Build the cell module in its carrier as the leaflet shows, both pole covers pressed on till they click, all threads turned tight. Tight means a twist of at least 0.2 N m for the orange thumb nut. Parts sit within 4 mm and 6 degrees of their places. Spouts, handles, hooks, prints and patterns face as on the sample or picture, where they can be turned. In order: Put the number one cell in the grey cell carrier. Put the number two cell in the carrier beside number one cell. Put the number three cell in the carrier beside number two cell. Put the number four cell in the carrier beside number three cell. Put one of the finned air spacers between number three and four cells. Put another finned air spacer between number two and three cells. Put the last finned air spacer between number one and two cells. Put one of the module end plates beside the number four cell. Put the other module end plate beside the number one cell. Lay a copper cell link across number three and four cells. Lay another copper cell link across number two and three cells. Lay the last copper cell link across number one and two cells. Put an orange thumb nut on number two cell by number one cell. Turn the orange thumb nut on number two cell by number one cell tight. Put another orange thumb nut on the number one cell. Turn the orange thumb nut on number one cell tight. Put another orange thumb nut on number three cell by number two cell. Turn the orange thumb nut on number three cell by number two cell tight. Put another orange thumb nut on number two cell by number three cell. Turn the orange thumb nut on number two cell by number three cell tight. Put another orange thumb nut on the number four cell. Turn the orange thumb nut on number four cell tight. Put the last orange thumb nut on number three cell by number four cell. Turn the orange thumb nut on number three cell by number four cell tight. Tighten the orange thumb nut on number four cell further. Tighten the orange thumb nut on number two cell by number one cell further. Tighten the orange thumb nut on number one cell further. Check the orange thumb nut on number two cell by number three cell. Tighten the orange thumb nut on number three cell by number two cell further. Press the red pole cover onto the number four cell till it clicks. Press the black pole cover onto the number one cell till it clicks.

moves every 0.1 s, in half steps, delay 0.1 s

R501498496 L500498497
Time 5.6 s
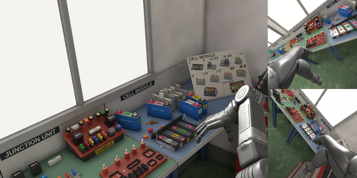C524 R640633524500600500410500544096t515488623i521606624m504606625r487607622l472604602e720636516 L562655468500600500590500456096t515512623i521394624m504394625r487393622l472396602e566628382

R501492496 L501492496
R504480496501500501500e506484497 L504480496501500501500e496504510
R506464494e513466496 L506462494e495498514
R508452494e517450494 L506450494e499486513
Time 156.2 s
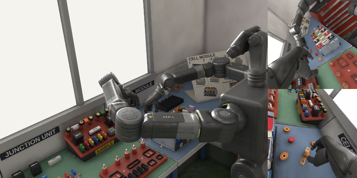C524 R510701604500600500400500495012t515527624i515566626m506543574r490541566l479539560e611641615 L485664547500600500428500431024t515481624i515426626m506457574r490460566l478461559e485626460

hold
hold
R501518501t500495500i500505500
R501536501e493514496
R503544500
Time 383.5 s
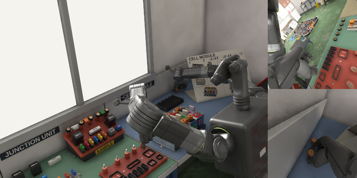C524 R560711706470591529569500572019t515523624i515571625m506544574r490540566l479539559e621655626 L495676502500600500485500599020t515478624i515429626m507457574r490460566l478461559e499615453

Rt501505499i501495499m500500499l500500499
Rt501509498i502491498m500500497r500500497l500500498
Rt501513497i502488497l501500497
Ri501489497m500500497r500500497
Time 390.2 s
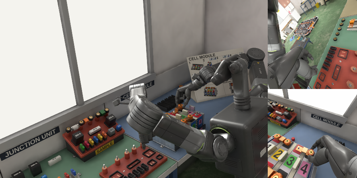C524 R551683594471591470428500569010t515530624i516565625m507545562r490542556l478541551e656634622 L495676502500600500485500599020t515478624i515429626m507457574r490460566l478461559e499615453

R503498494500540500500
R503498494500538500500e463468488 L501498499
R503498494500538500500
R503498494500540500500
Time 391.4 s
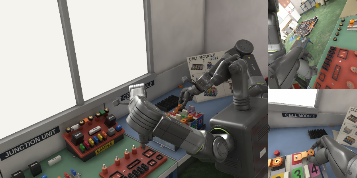C524 R551683593458591494485500599010t515530624i515565625m507545562r490543556l478541551e637620615 L495677502500600500485500599020t515478624i515429626m507457574r490460566l478461559e499616453

hold
Rt502508498i501491498
Rt501503499i501497499
Rt500499500i500501500
Ri500501500
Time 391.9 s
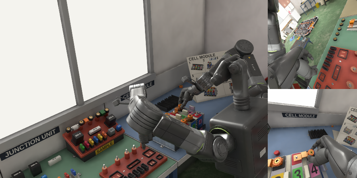C524 R551683593458591494485500599011t515530624i515566625m507545562r489543556l478541551e637620615 L495677502500600500485500599020t515478624i515429626m507457574r490460566l478461559e499616453

Rt500498500i500501500
Rt500497500i500501500
Rt500497500i500502500
hold
R503498500500500497500m500499502r500499501l500499501
R500492500502500483500t500498501m500499506r500500503l500499504
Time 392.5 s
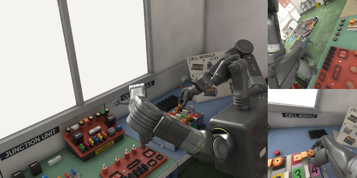C524 R550683593458591494485500599016t515526624i515570626m507545562r489543556l478541551e637620615 L495677502500600500485500599020t515478624i515429626m507457574r490460566l478461559e499616453

R496486499504500469500m500498507r500498506l500499503
R491482498506500460500t500499500m500499507r500499503l501499505
R493484499506500460500m500500505r501497504l501499504
R493484499506500460500r501498503l501499504
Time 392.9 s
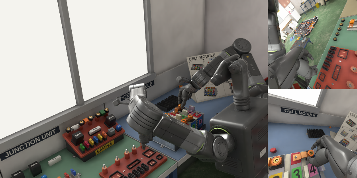C524 R550681593475597496485500599017t515524625i515570626m507543570r490541561l478540555e631616612 L495677502500600500485500599020t515478624i515429626m507457574r490460566l478461559e499616453

R496484499505500461500m499500502r500499503
R499488499504500474500m499501502
Rr500501501l500500501
Rr500501501
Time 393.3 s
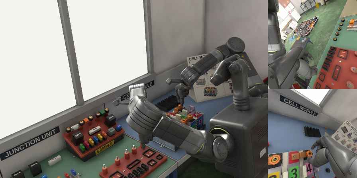C524 R550679593500600499485501599017t515524624i515570626m506543573r490539564l479539559e621613606 L494677502500600500485500599020t515478624i515429626m507457574r490460566l478461559e499616453

Rr500501501
Rr500500501
hold
R501498499500494500500t500502500i500496499
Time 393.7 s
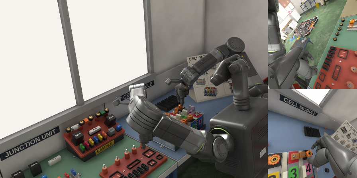C524 R550679594500600500485500599018t515524624i515571626m506544574r490540566l478539560e621613606 L495677502500600500485500599020t515478624i515429626m507457574r490460566l478461559e499616453

R503498500500458500500t500507500i500490500e534510519
R503498500500418500500t500506500i500492500
R504498501499394501500t501504499i501495499m500500499r500500499l500500499e589548556
R504500501499388501500t500500501i500497499m501500500r499500500l501500500
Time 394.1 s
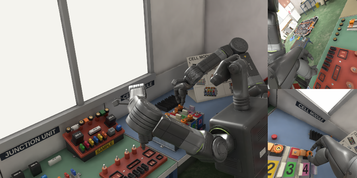C524 R550679593501600500451500587008t515530624i515562626m506544574r490540566l479539560e627615610 L494677501500600500485500599020t515478624i515429626m507457574r490460566l478461559e499616453

R503498503499390501500t500502500i500497500
R501498501500394500500m500500501r500500501e569570543
R503498500501396501500t500505500
R501498499500396503500t500505499i500497499m499500500r500500499l500500499e527576533
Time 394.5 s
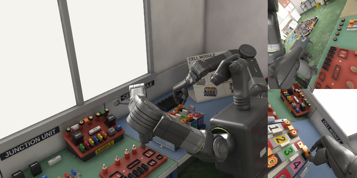C524 R550679594501600500404501529005t515532624i516559625m507544574r490540566l479539560e643628620 L495677502500600500485500599020t515478624i515429626m507457574r490460566l478461559e499616453

R501498499499396501500t500501500i500499500r500501500l499500500e499602540
R501500501499396501500t500502499i500498499l500500499e471610536
R501500501500392500500t500500501i500501501r500500501l501500500
R503498500500390500500t500502499i500498499r500500499l501500500
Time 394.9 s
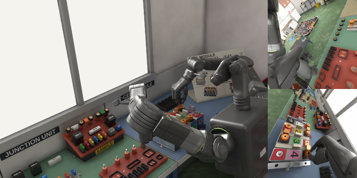C524 R550679594500600500409500459000t515535624i516557625m506544574r490541566l478539559e644646627 L495677502500600500485500599020t515478624i515429626m507457574r490460566l478461559e499616453

R503498497500388500500t501507498i501493498m500500497r500500497l500501498
R501500496500388500500t500500501i500501500m501500500r500499500l500500501e409522493
R500500497500386500500m500500501r500500501l500500501e403508485
R501498499501386501500t499496501e400494477
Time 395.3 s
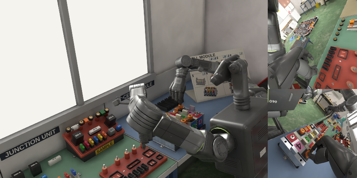C524 R550679594501600500462500407000t515538624i516555624m506544573r490540565l479539559e630655628 L495676502500600500485500599020t515478624i515429626m507457574r490460566l478461559e499615453

R501498499501388501500
R501498499501390501500e408482465
R501500499500416500500e433474469
R503498500501458499500
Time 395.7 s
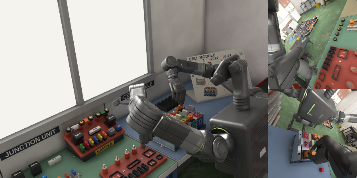C524 R550679593500600499537500407001t515535624i516558625m506544574r490540566l479539560e611654623 L494677502500600500485500599020t515478624i515429626m507457574r490460566l478461559e499616453

hold
hold
hold
hold
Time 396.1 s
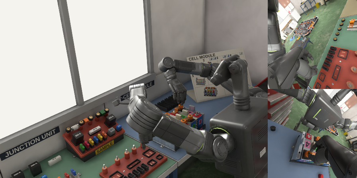C524 R550679594500600500547500412001t515535624i516558625m506544574r490540566l479539560e607652621 L495677502500600500485500599020t515478624i515429626m507457574r490460566l478461559e499615453

hold
R503506500
R503516500501506501500
R501514501501544501500
R500512503500588500500e574502529
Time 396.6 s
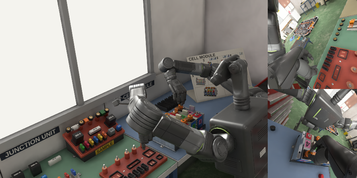C524 R550680593500600500546500411001t515535624i516557625m506544574r490540566l479539560e607652621 L495677501500600500485500599020t515478624i515429626m507457574r490460566l478461559e499615453

R500512506500616500500i499502501
R503512506500622500500t500501500i499503501
R502512504500622500500t501506499i500498500m500500499r500500499l500500499e613494521
R502512504500622500500t501511497i501493498m500500497r500500497l501500497e607480510
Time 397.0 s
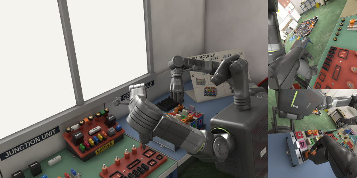C524 R550680593500600500479500402000t515535624i516556624m506544574r490540566l479539560e624652627 L495677502500600500485500599020t515478624i515429626m507457574r490460566l478461559e499615453

R503512503501618499500t502513496i502491497e592466499
R503512503503616500500t501510497i501494498m500500497r500500497l501501497e579454490
R503512503500610500500t502508497i501496498m500500497r500500497e556446483
R504512501500606500500t502507498i500498499m500500497l500500498e536440478
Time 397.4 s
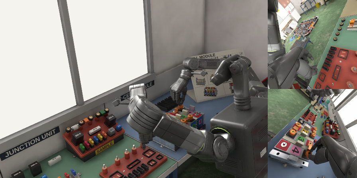C524 R549680593501600500415501448000t513535624i517556624m506544571r490540563l479539557e642645627 L495677501500600500484500599020t515478624i515429626m507457574r490460566l478461559e498615453

R504510501500602500500m500500497r500500497l500500498
R503510500501600499500t503510497i500495498m500500497l500500498
R503510500501602499500t503512496i501492497m500500497r500501497l500501498
R504510498500606497500t504513496m500500497l500501498e444430463
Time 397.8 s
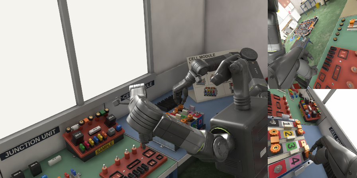C524 R550680594500600500401500516000t513535624i517556624m506544568r490540559l479540554e646633623 L495677502500600500485500599020t515478624i515429626m507457574r490460566l478461559e499615453

R504510498500614497500t504513496m500500497l500501498e424424453
R500508497501618499500m500500497r500501498e405426444
R499506499503620500500m500501498l500501499e395440440
R499506499503622500500r499501499e393452436
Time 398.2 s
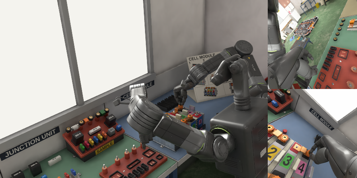C524 R550680594501600499439501579000t510538623i518551622m506544564r490541557l478541552e633619614 L495676502500600500485500599020t515478624i515429626m507457574r490460566l478461559e499616453

R497506500501622499500e399460430
R497506500500622500500
R499506501500622500500e415490445
R499506501500622500500
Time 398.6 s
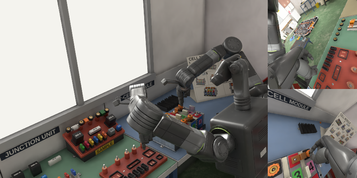C524 R550680593500600499517501599000t510539623i517551622m506545563r490542556l478542551e614611601 L495677501500600500485500599020t515478624i515429626m507457574r490460566l478461559e499616453

R499504501501612499500
R500496503501574499500
R501490501500526500500
R503488503500462503500
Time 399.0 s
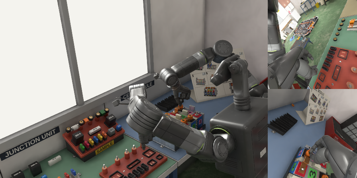C524 R550680593500600500577500563000t511540623i517551622m506545563r490542556l478542551e602612595 L494677501500600500485500599020t515478624i515429626m507457574r490460566l478461559e499615453

R504492501499414501500t504505498i500498500r500501500e545484513
R506496500500388500500t503506498e561486525
R504498498500382500500t502494502i498506503m500498512r500498510l501497509
R501498499500380500500i498507503
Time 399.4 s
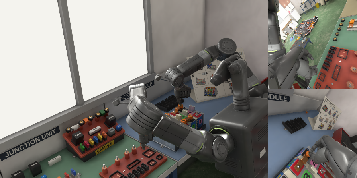C524 R550679594500600499541501591000t513541622i517552623m506545563r490543556l478542551e610610598 L495677502500600500485500599020t515478624i515429626m507457574r490460566l478461559e499616453

R503500500499382501500
R503498500499382501500
R504498501499382501500
R503498500501382501500
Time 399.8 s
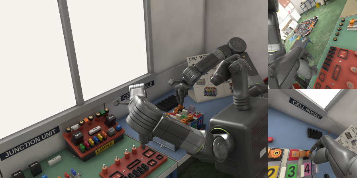C524 R550679594501600499461501592000t515536624i516558626m506543575r490540566l479539560e627615610 L494677502500600500485500599020t515478624i515429626m507457574r490460566l478461559e499615453

R503498500501384501500e586570551
R503498500500388500500
R501498501499398501500
R501500501497402500500e528558525
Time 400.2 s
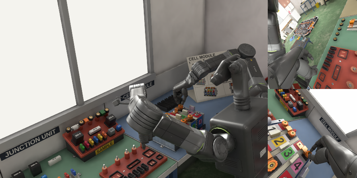C524 R550679593501600501407501536000t515536624i516558626m506543575r490540566l479539560e643629621 L495676502500600500485500599020t515478624i515429626m507457574r490460566l478461559e499616453

R501500501499404501500
R503498500500402500500e491548519
R503500500500398500500
R501498499500394500500
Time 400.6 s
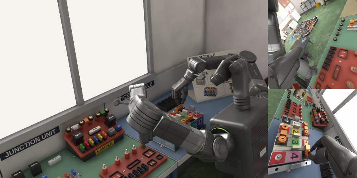C524 R550679594501600500405501470000t515536624i516558626m506543575r490540566l479539560e646640625 L495677502500600500485500599020t515478624i515429626m507457574r490460566l478461559e499615453

R501500499499388501500e427540509
R501498499500384500500
R501498499500382500500e396516490
R500498497500380500500
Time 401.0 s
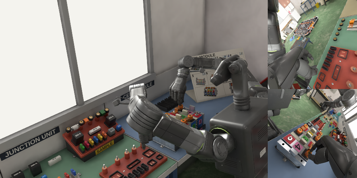C524 R550679594501600500451500413000t515536624i516558626m506543575r490540566l479539560e633648627 L495677502500600500485500599020t515478624i515429626m507457574r490460566l478461559e499616453

R501500499500378500500
R501502499500386500500e398506467
R501498499500422500500
R503498500503466500500
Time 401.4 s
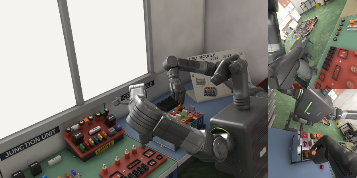C524 R550679594500600499530499405000t515536624i516558626m506543575r490540566l479539560e612651623 L494677502500600500485500599020t515478624i515429626m507457574r490460566l478461559e499615453

hold
hold
hold
R501498499500500500500
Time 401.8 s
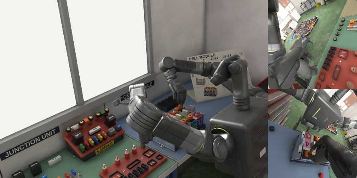C524 R550679594500600500544500410000t515536624i516558626m506543575r490540566l479539560e608650621 L495676502500600500485500599020t515478624i515429626m507457574r490460566l478461559e499615453

R501498499
R503506500
R503516500500506500500
R503514500500542500500
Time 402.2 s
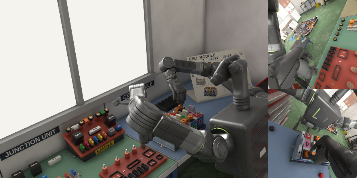C524 R550679594500600500544500410000t515536624i516558626m506543575r490540566l479539560e608650621 L494677502500600500485500599020t515478624i515429626m507457574r490460566l478461559e499616453

R501510501501584501500e572500527
R502510504501614501500i500501500e602498533
R503510503500620500500e610494527
R503510503500622500500e610490518
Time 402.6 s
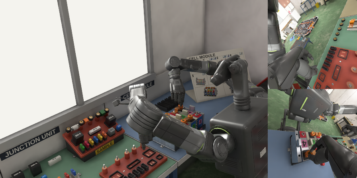C524 R550680593500600501499501400001t514535624i516557625m506543575r490540566l479539560e620650625 L495677501500600500485500599020t515478624i515429626m507457574r490460566l478461559e499616453

R503510503500620500500t501501500e604478507
R503510503500616500500t502501500i500502500e592470499
R503508500500610500500e577454489
R503508500500604500500i499502501e554446482
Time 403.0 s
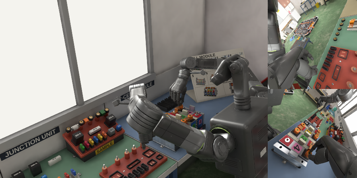C524 R550680594500600501426501432001t514535624i516558625m506543575r490540566l479539560e639646627 L495676502500600500485500599020t515478624i515429626m507457574r490460566l478461559e499615453

R504508498500600500500e540438477
R503508497499598501500e514436472
R503508497500598500500t502501500
R501510499499596499500
